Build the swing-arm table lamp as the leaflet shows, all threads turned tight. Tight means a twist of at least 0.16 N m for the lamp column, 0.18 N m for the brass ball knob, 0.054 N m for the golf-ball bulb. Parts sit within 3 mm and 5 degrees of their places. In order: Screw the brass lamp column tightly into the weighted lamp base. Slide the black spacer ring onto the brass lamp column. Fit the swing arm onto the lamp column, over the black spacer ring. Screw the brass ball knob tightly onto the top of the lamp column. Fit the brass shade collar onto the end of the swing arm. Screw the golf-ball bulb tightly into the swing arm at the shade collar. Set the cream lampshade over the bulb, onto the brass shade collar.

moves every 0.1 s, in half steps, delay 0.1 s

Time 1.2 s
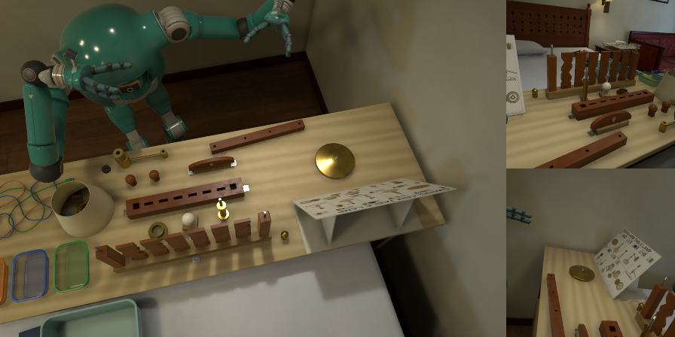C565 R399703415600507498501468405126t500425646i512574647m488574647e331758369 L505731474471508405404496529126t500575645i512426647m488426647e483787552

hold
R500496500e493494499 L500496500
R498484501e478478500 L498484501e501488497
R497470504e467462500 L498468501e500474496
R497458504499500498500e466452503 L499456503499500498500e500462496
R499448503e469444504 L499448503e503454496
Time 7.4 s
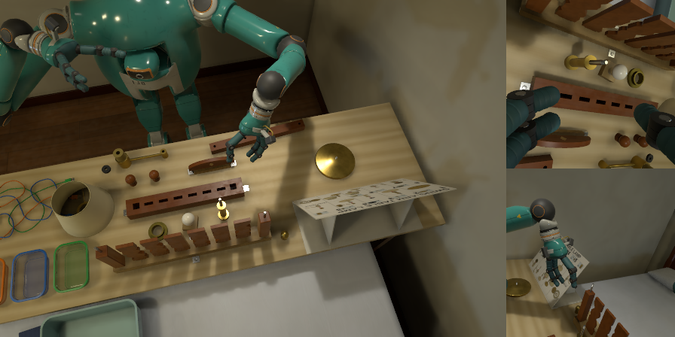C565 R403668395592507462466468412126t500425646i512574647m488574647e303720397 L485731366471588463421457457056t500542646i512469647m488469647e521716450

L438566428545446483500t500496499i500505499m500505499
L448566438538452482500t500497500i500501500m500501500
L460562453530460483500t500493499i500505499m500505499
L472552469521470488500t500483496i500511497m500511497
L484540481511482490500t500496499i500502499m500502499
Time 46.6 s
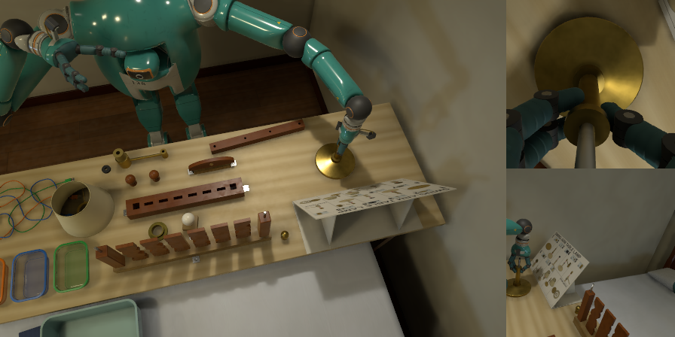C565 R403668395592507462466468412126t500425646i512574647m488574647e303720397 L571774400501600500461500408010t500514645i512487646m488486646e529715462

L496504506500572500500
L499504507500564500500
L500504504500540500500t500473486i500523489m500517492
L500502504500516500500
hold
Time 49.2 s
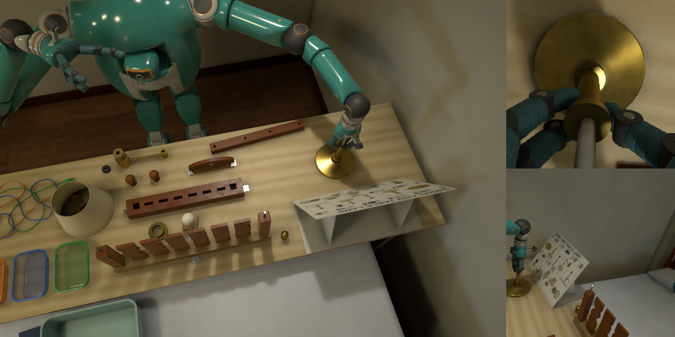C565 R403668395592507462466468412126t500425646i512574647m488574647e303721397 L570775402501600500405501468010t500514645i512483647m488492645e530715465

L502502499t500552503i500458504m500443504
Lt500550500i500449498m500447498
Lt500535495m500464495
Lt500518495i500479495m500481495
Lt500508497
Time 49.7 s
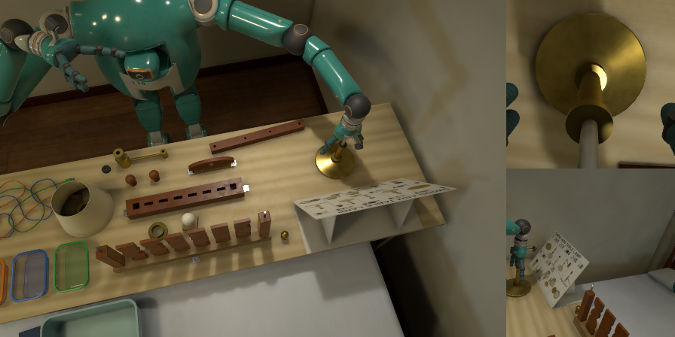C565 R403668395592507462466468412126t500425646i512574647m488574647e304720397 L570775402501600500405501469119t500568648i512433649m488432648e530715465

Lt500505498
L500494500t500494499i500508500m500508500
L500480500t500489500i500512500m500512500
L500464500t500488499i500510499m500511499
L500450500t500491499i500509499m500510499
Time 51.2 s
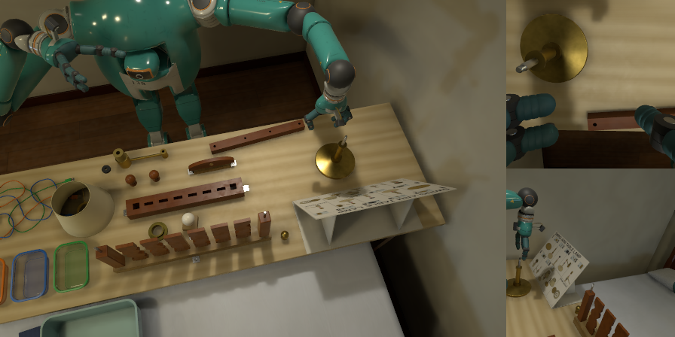C565 R403668395592507462466468412126t500425646i512574647m488574647e303721397 L547737400502600499401501483055t500541641i512468632m488470631e531700470

L380484491501518502500t500488496i500503499m500505499
L380488491501518502500t500502502m500501500e495488489
L379492489500518504500t500502499i500501500m500499500e491486482
L378496490500518504500t500500495e488494470
L378498490501518502500t500497495e484490463
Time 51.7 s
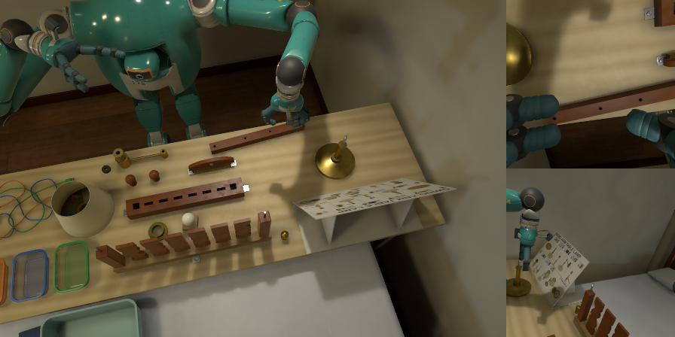C565 R403668395592507462466468412126t500425646i512574647m488574647e303721397 L514734398501600499400501500046t500534633i512471631m488471630e530698469

L378504492501518502500t500494498i500506498m500505498e481492456
L380504491501518502500t500499500i500500499m500500501e477502449
L380506491501518502500i500499501m500499501e470496443
L380512491501518502500t500501500i500497501e466490443
L379512489500518500500e459490438
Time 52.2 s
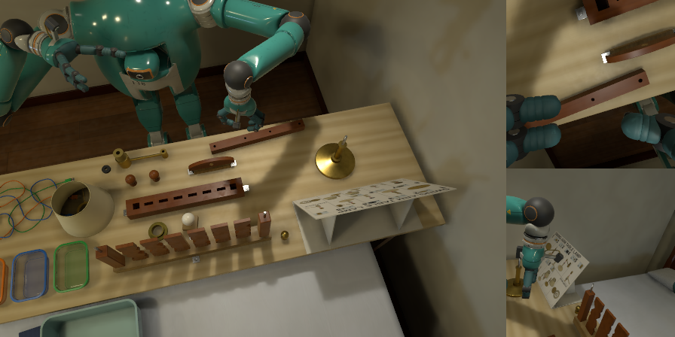C565 R403668395592507462466468412126t500425646i512574647m488574647e304720397 L479735396501600500402501519042t500530630i512471631m488471631e522696453

L379514489500518500500
L380518491501518502500
L380518491499518503500
L382520490498518501500
L383522492500518500500
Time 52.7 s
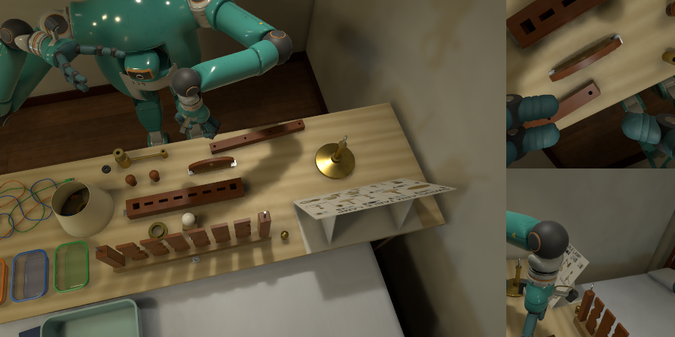C565 R403668395592507462466468412126t500425646i512574647m488574647e304720397 L449739394500600500406501534043t500530630i512470631m488471631e510697438

L383526492501518502500
L383530492501518502500
L385532491500516500500
L385534491498512501500
L387536490498510501500
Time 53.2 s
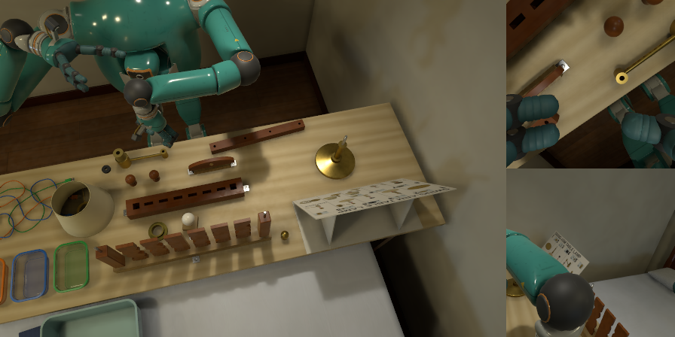C565 R403668395592507462466468412126t500425646i512574647m488574647e304720397 L414748391501600500413500549043t500530630i512470631m488471631e482701419

L387542492
L388544494498504501500
L391546495498502501500
L393550494
L395558495
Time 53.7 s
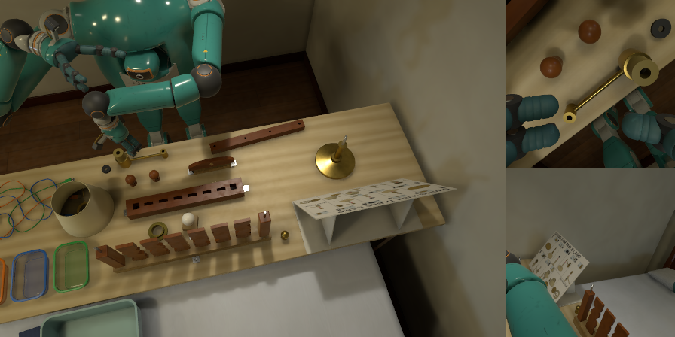C565 R403668395592507462466468412126t500425646i512574647m488574647e304720397 L384760389501600500415500552043t500530630i512470631m488471631e454706414

L399564498
L409570500
L419578502
L436580504
L452574506
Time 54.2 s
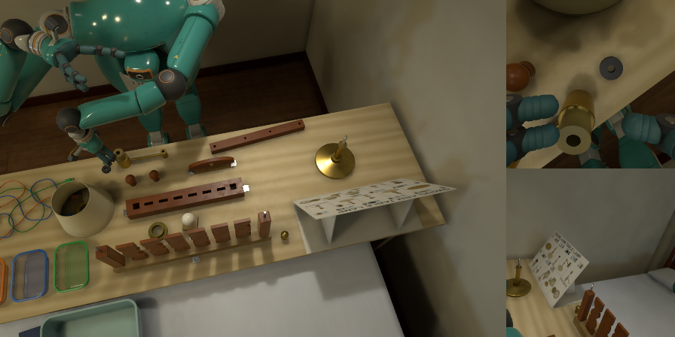C565 R403668395592507462466468412126t500425646i512574647m488574647e304720397 L362778390501600501415500552043t500530630i512470631m488471631e433714417

L470560503
L484546503
L494528501
L498512501
hold
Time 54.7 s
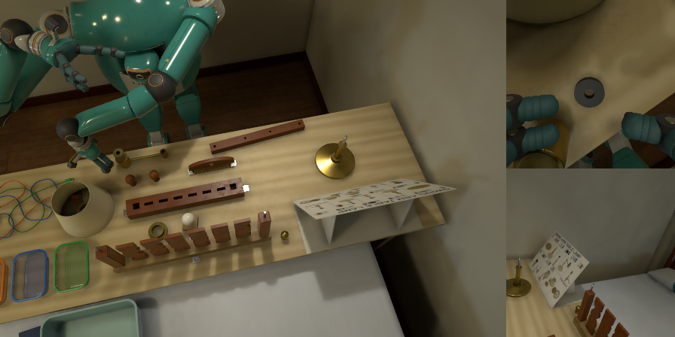C565 R403668395592507462466468412126t500425646i512574647m488574647e304720397 L356791390500600500415500552043t500530630i512470631m488471631e423722422

hold
hold
L501518502
L504538503
L504552503
L503556501
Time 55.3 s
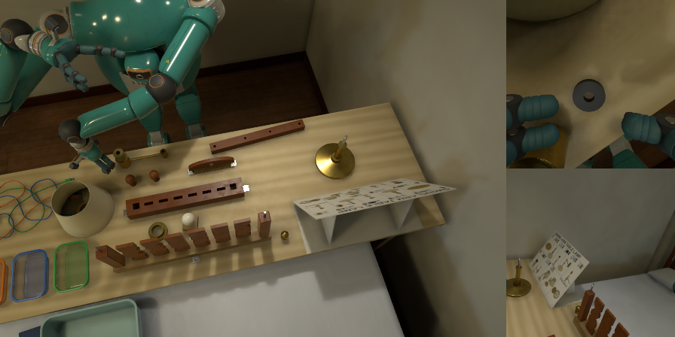C565 R403668395592507462466468412126t500425646i512574647m488574647e304721397 L357795391500600500415500552043t500530630i512470631m488471631e423724422

L500548500
L500532500498502501500
L500514500
hold
hold
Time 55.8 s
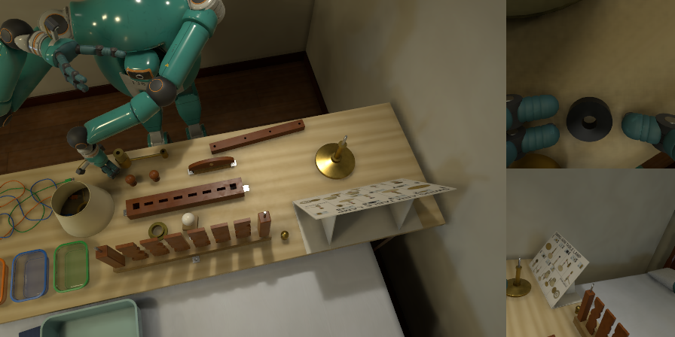C565 R403668395592507462466468412126t500425646i512574647m488574647e304720397 L357805391500600500415500553043t500530630i512471631m488471631e422730424

Lt500494500i500504500m500504500
L500502500i500505500m500505500
Li500505500m500505500
Lt500497500i500505500m500505500
Li500505500m500505500
L502502499i500505500m500505500
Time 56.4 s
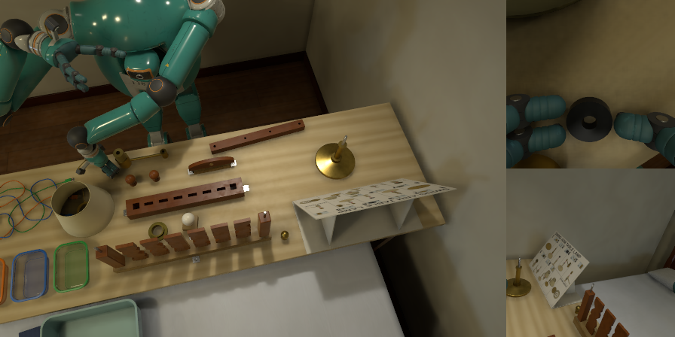C565 R403668395592507462466468412126t500425646i512574647m488574647e304721397 L357805391500600500415500553032t500524630i512476631m488476630e422730424

Lt500498500i500505500m500505500
Lt500497500i500505500m500505500
L500504500t500502500i500500501m500502500
Lt500499499i500501499
L500502500t500498498i500502499m500501499
Lt500497499i500501499
Lt500496499i500503499m500502499
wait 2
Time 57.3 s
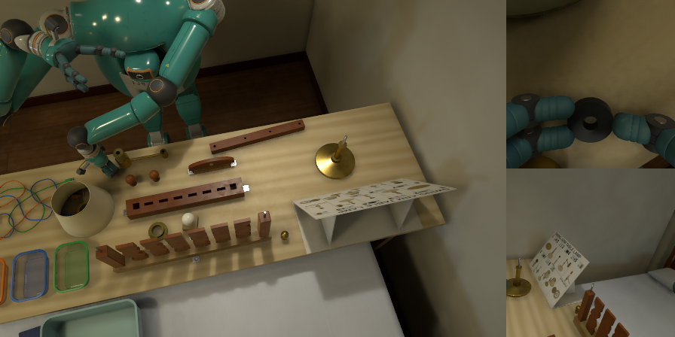C565 R403668395592507462466468412126t500425646i512574647m488574647e304721397 L357805391500600500415500553024t500523629i512481630m488482630e422730424

L500488500
L500474500
L501456497
L503442496
L514428491
